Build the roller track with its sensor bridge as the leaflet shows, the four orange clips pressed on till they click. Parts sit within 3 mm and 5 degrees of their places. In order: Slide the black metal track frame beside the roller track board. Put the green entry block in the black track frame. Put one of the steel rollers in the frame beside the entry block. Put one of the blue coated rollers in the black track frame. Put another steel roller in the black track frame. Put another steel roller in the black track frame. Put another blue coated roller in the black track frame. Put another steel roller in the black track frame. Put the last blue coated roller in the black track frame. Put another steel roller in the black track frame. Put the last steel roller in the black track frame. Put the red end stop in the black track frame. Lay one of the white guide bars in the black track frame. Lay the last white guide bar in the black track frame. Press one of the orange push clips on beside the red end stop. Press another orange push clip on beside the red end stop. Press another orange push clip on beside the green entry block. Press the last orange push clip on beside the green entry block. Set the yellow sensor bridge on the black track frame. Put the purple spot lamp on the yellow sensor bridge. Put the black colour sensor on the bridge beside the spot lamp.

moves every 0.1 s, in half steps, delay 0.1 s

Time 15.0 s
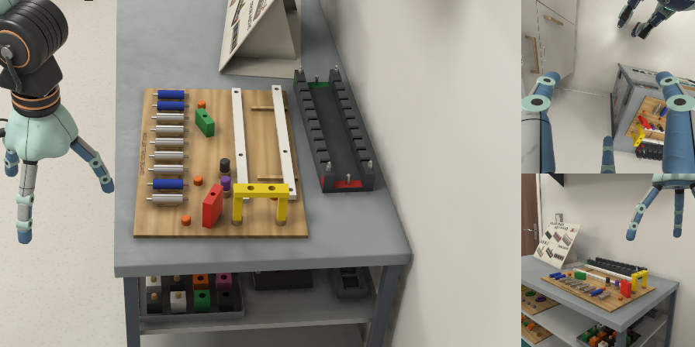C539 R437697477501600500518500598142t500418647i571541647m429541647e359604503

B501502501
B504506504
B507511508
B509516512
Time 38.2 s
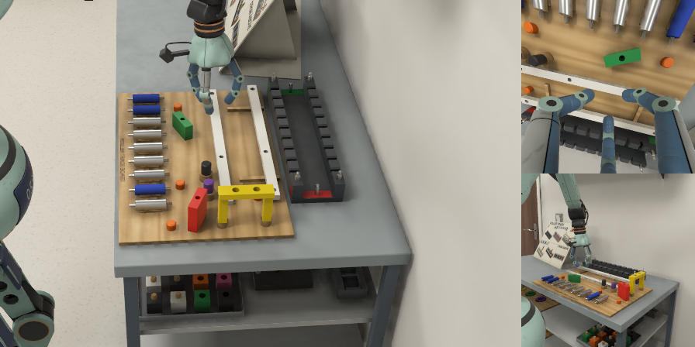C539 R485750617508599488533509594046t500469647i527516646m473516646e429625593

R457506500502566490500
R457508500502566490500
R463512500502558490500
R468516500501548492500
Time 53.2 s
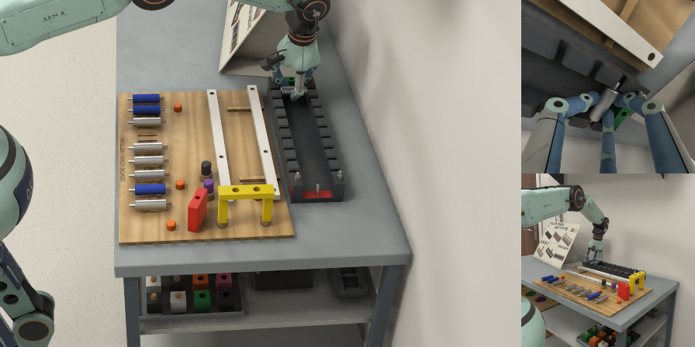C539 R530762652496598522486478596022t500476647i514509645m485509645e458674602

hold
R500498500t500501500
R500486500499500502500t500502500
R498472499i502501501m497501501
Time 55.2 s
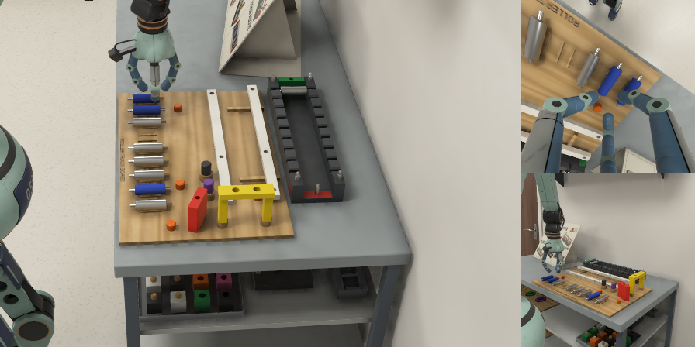C539 R454756634500600502485498599034t500475646i521512647m478513646e420621599

R493516497
hold
hold
hold
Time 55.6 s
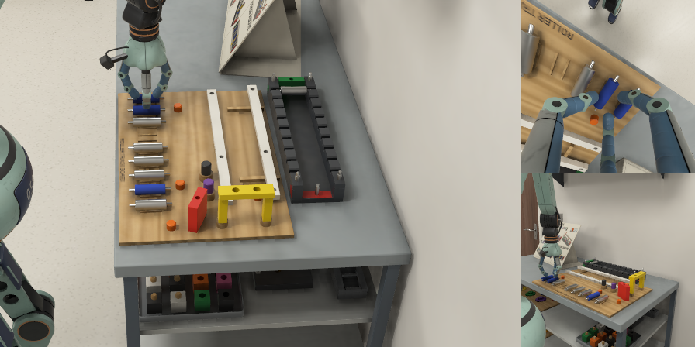C539 R451760633500600501485499599034t500475646i521512647m478513646e420622600

R502514501498500499500t500498500i502501500m499501500
R499530502
R499534502500502500500
R500528500m499500500
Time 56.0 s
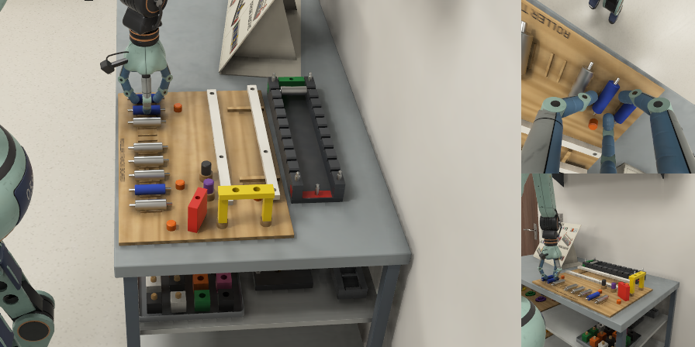C539 R451764633500600500485500599037t500474646i523513647m478513646e422624602

R501516498
hold
hold
hold
Rt500512500i490494500m510494500
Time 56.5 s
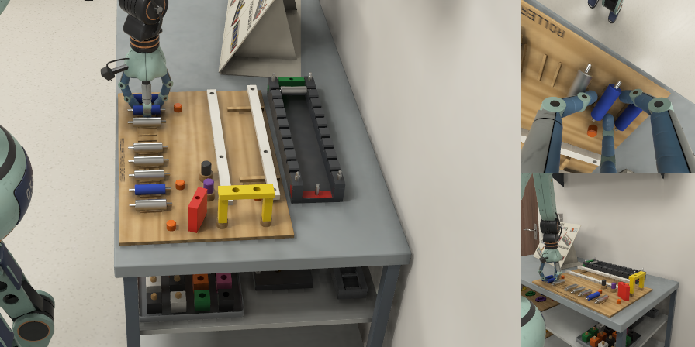C539 R451767633500600501486499599037t500473646i523513647m477513646e424626603

Rt500503499i496498499m504498499
Rt500503500i497498500m503498500
Ri495496500m499500500
Rt500500501i496497500
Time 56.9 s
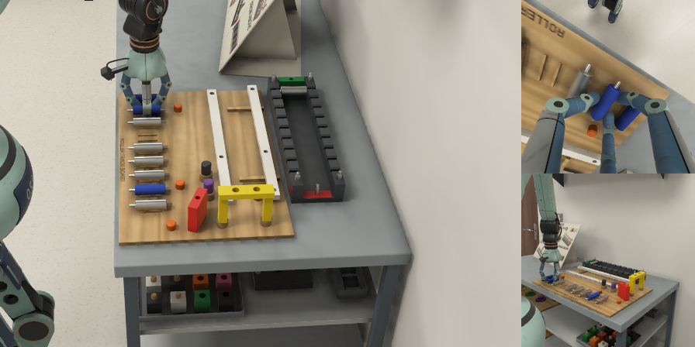C539 R451767633500600501486499599029t500477647i519512647m481512647e424626603

Ri495496500
Rt500503499i496497498m504498499
Rt500507497i493495496m508495497
Rt500510495i490493493m512493494
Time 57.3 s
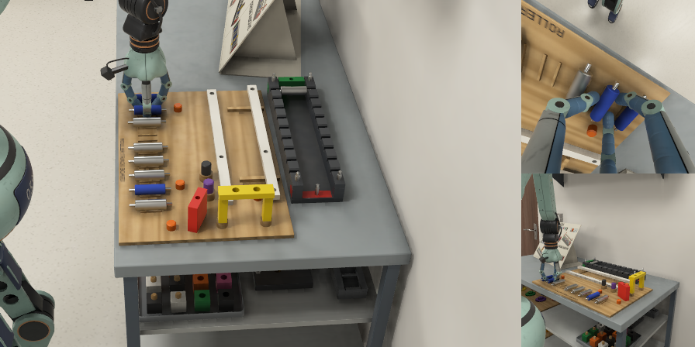C539 R451767633500600501486499599025t500478647i515511647m482511646e424626603

Ri490492494m509493495
Rt500510496i492491495
R500494500t500509497i494491496m503493498
R503482499
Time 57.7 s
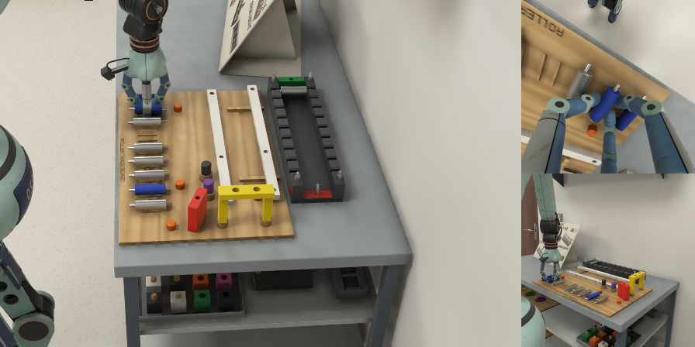C539 R451767633500600501486499599020t500479646i512511645m487510644e424626604

R517468500i495491497
R541458506502500501500
R570460509506500502500i496491497
R599468512508500501500
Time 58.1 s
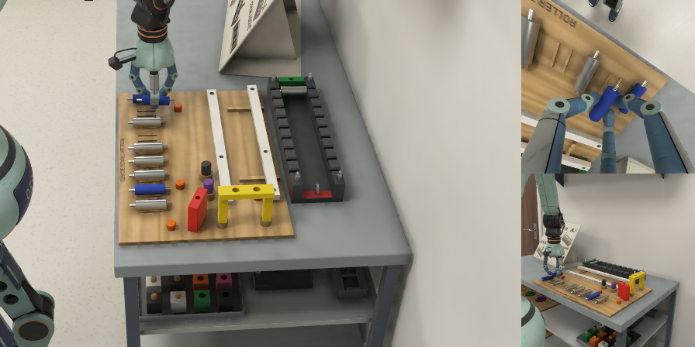C539 R460758634499600503486497599019t500478647i512509645m487509645e424623599

R615478514509502499500
R621486514511502500500i496490497m502495499
R621488514511502500500
R621488514511500500500
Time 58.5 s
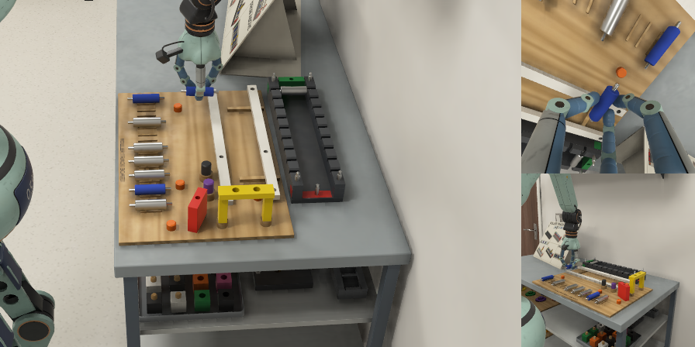C539 R482755637499600509487491599019t500478647i512509646m487509645e431628597

R621490514509500499500i497490496m501494498
R621490514509502499500
R620492513511502500500
R613496513512502498500t500512495m499495499
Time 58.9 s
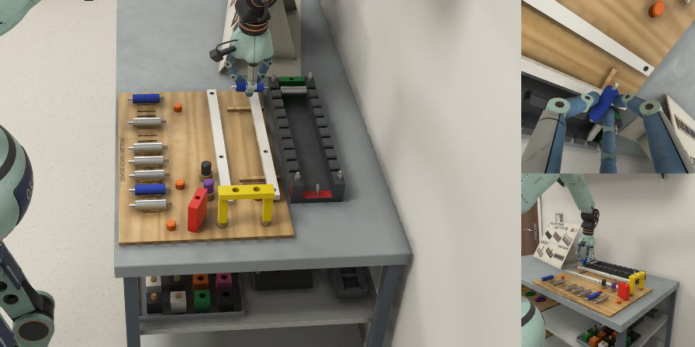C539 R511752641497599517488483598019t500477647i512508646m487508645e446645597

R601504512510500497500
R582512511507500499500
R558518506
R531522504503502497500
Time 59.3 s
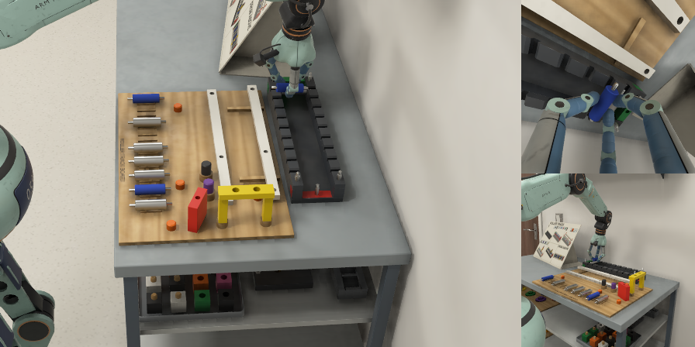C539 R528754642497598521488478597019t500477647i512508646m487508645e454659597

R512516503i497492497m499494499
R504508501
hold
hold
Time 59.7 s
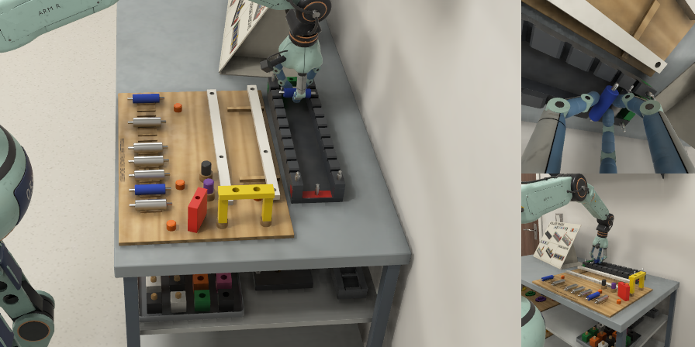C539 R531757643498597523488477597019t500477647i512508646m486508645e457665597

hold
R497510501501498498500
R495520502501498496500
R497522503
R500518500
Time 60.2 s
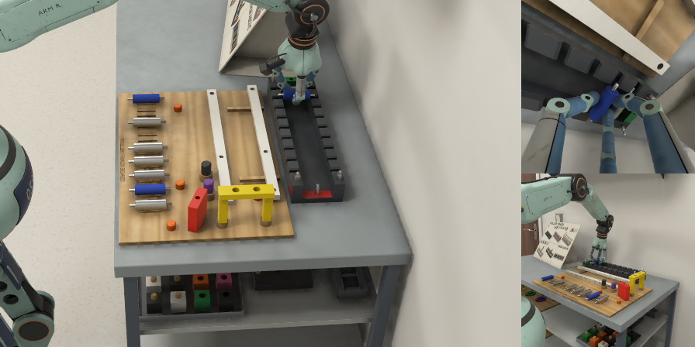C539 R530760643500597523487477596019t500477647i512508646m486508645e457665597

R500512500
hold
hold
hold
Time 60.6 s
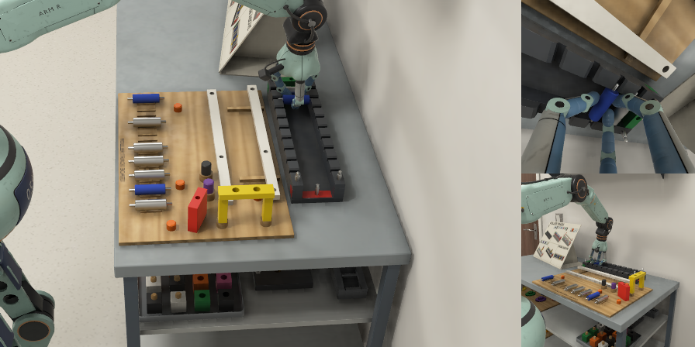C539 R530762643500597523487477596019t500477647i512508646m486508645e457665597

Rt500506498i499496499m499497500
Rt500501500i499500500m501500500
Rt500498500i502501500m498501500
Rt500496500i504502500m496502500
Rt500496499i504501500
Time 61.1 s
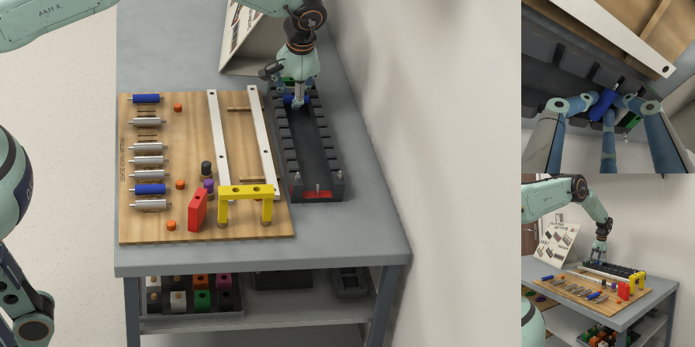C539 R530762643500597523487477596022t500475648i513510646m486509645e457665597

hold
Rt500501500i503501500
R500502500i503501500
R500494500i504501500
R500478500i504501501
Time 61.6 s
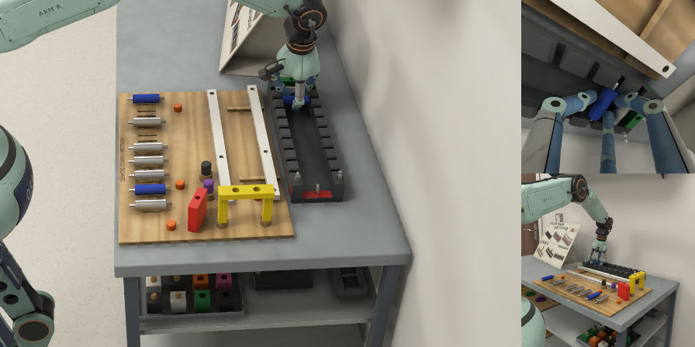C539 R530762643500597523487477596027t500474647i515511645m483510645e457665597

R491462494i504501501m499500500
R475452486498500499500i503501501m498501501
R447456470494498500500i503501501m497502501
R415470453491498501500t500500499m497502501
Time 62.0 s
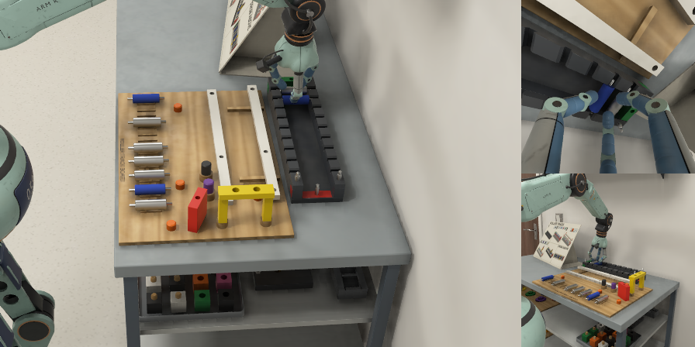C539 R528755642500597523487477597030t500474647i519512646m482511645e455658596

R395486441491500501500
R386498435491500501500i501500500
R380504433488498502500
R380506433488498502500
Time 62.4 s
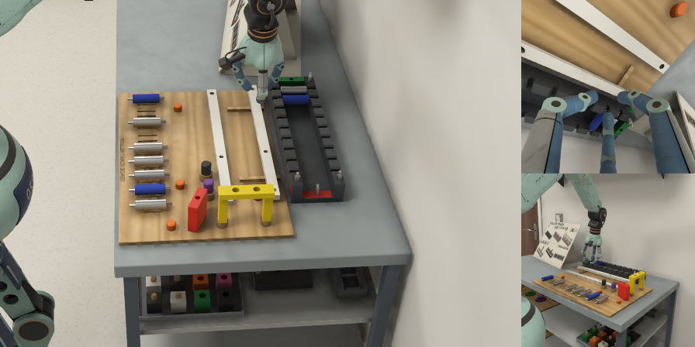C539 R508751630501599517486483598033t500474646i521512646m479512646e443637591

R382506434488498502500t500501500
R382506434488500504500
R382508434488500504500
R388510436488498502500m499500500
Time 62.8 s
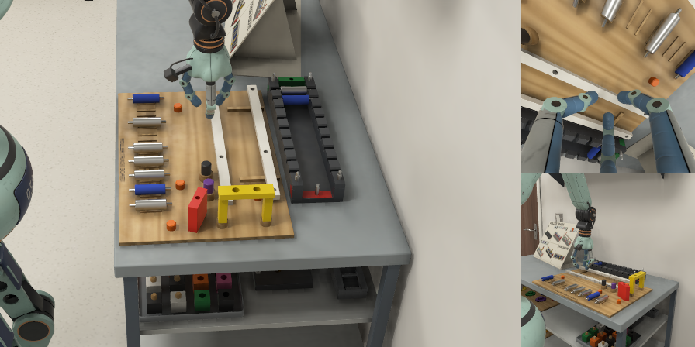C539 R479752613500600508486492599033t500475646i521512646m479512646e427620585

R400516443488498502500
R415522453490500503500
R440528467493500501500
R468528483
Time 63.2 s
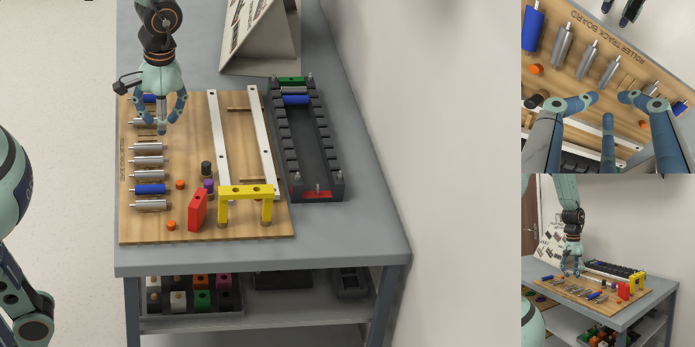C539 R460755602500600502485498599033t500475646i521512646m478512646e422616583

R486522492
hold
hold
hold
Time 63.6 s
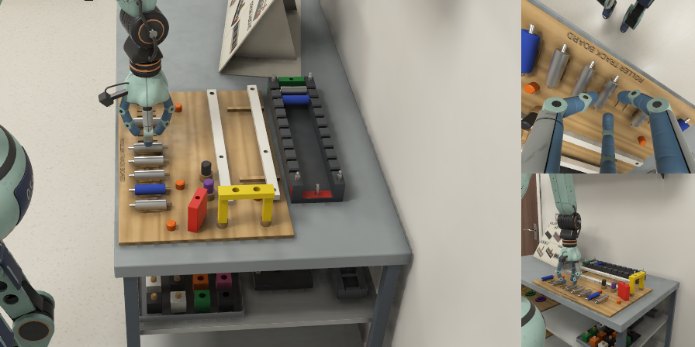C539 R456760600500600500485500599034t500475646i521512646m478512646e423617583

R500516500t500498500i502501500m499501500
R500530500
R500534500
R500528500
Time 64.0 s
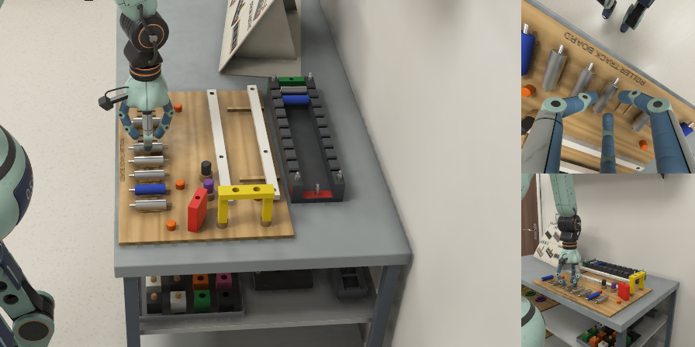C539 R456764600500600500485500599036t500474646i523513646m478513646e427621585

R500516500
hold
hold
Rt500505500i495497500m504497500
Rt500511500i490494500m510494500
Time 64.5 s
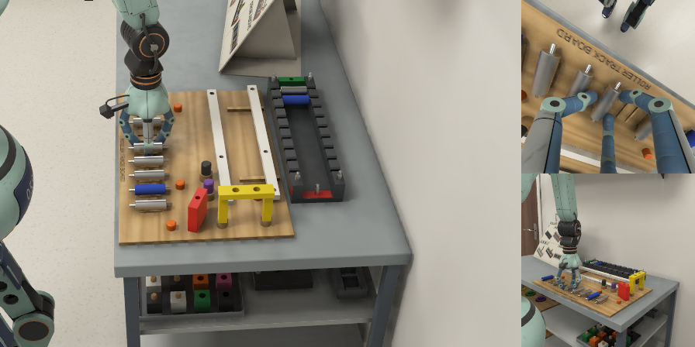C539 R456767600500600500485500599037t500473646i523513646m477513646e429622586

Rt500501500i498499500m502499500
Rt500503498i495496497m505497497
Rt500506496i492494495m507495495
Rt500508496i492494495
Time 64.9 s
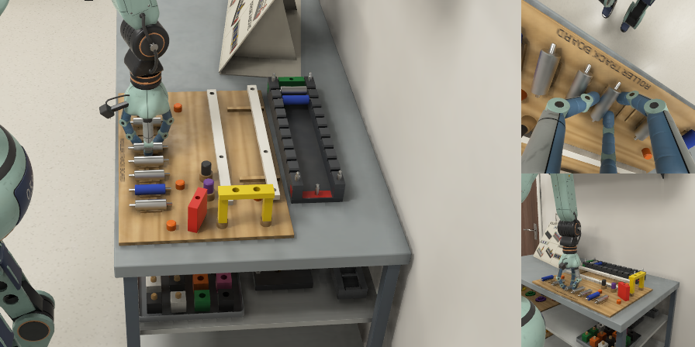C539 R456767600500600500485500599027t500478646i518511646m483511646e429622586

Rt500508497i493493496m506494497
Ri496493497m504494498
Ri497493498
Rt500508497m503493498
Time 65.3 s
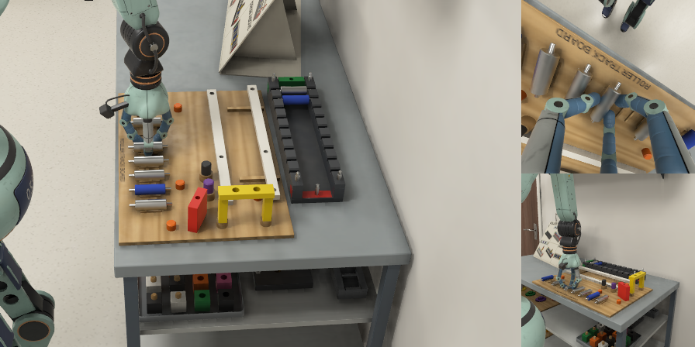C539 R456767600500600500485500599022t500479645i514511644m486510644e429622586

Ri497492498
hold
hold
R503486499
R508472501
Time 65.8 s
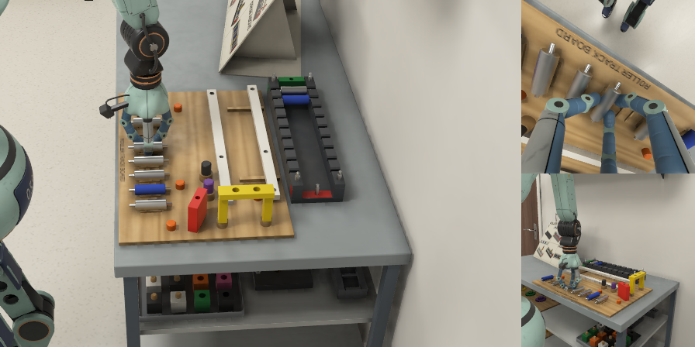C539 R456766600500600500485500599022t500479646i514511645m486510645e429622586

R530462512502500501500i498493498m502493498
R555458524504502501500t500508497i494496497m506495497
R585464536506500500500
R604474546508500501500
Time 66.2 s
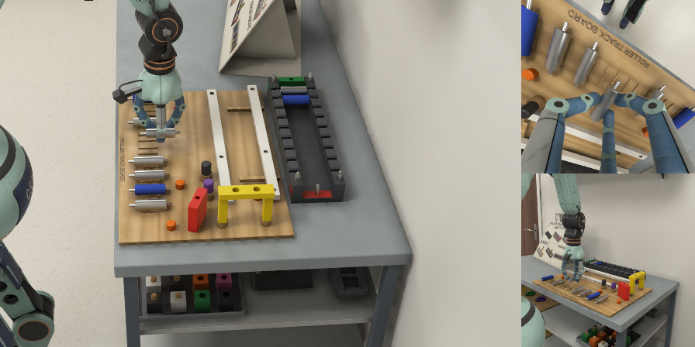C539 R467757605500600503485497599020t500478646i513510644m487510644e426620584

R614484550510500502500
R616488549510500502500i498495498m502495498
R614490548511500500500
R616490551511502500500
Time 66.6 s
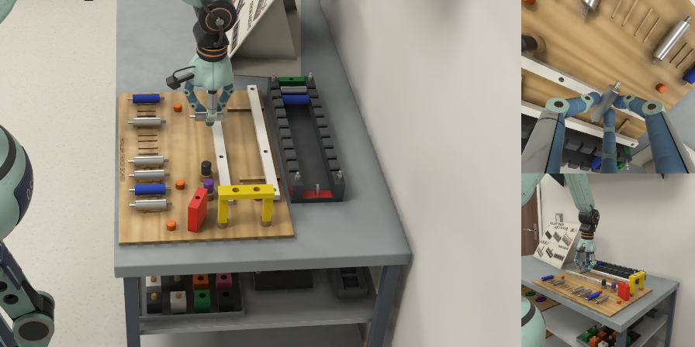C539 R492754616498599510485490598019t500478646i512509644m488509644e437629586

R616490551511502500500
R614490550511500500500i499494498
R613494547510500497500
R605498544510502497500
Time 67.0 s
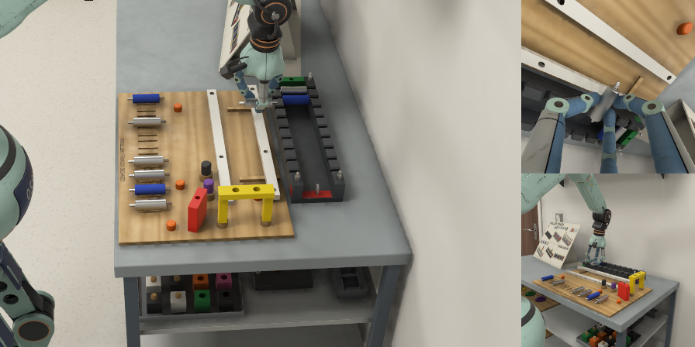C539 R513752626496599516486483598019t500478646i512509644m488509644e446640589

R590508538509502499500m501494499
R570516530507500499500
R544522520
R520522510503500499500t500509496i500495499m501494498
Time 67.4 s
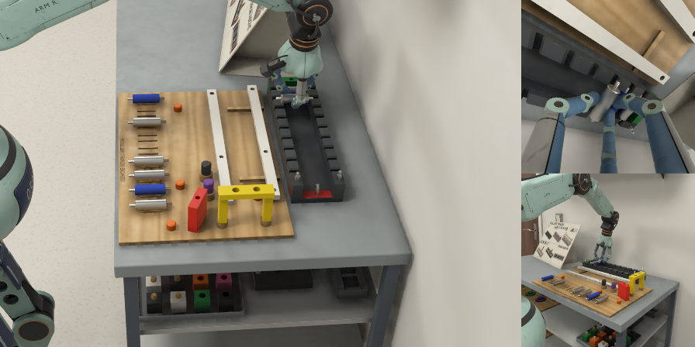C539 R532755634496598521486478597019t500478646i512509644m488509644e457662592

R506512502
R502504501
hold
hold
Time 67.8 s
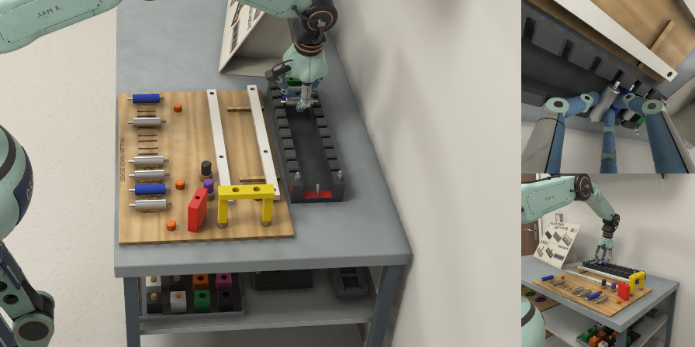C539 R532757634496597522486478596019t500478646i512509644m488509644e458664592

R500510500500502500500
R501522503i501494499m500494499
R501526503499502502500
R499518502
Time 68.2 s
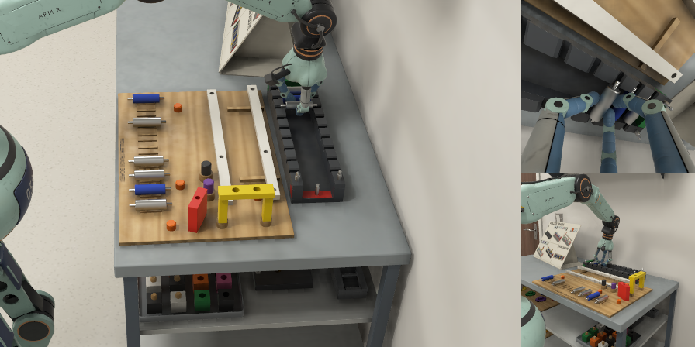C539 R533761635496597522488478597019t500477646i513508644m488508644e459666593

R500510500
hold
hold
hold
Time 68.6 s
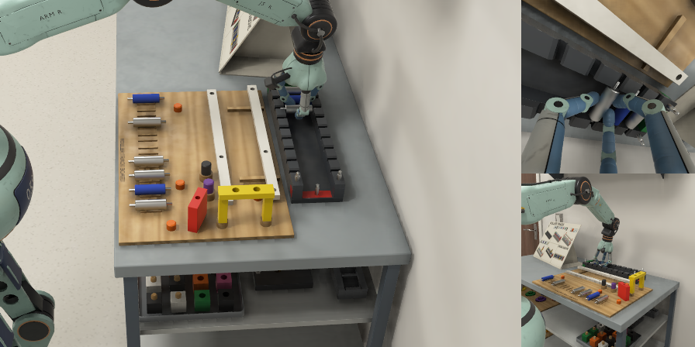C539 R532762635496597522488478597019t500477646i513508644m488508644e459667593

R500500500t500505498i501497500m500497499
Rt500501500i499500500m501500500
Rt500498500i502501500m498501500
Rt500498500m497501500
hold
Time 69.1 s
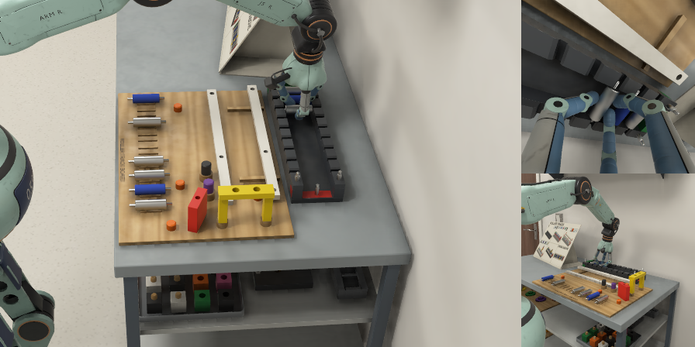C539 R532762635496597522488478597021t500476647i513509644m488509644e459667593

Ri502500500
R500492500
R500480500t500501500
R492466499i501501500m499501500
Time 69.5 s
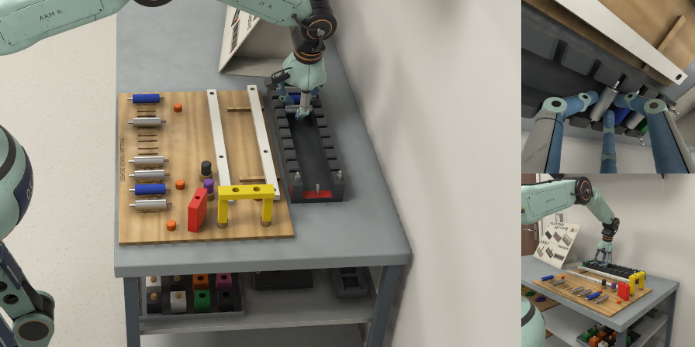C539 R533761635496597522488478597025t500475647i515510644m485510644e459666593

R475454497i504502502m496502502
R447456492496500499500i505502502m495502502
R413468487492500499500i505502502m495502502
R388484483491500501500
